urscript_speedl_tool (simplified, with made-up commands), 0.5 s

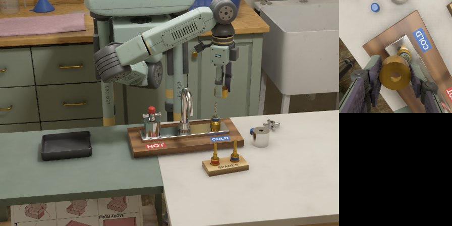R 148 675 1561, 0 100 0, -37 0 -93, 39. Camera 838, -1 44 90, 100 2 0

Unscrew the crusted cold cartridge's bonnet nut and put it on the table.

speedl(in_tool([0.091, -0.164, 0.101, 0.00, 0.00, 0.00]), a=5)
rq_move(184)
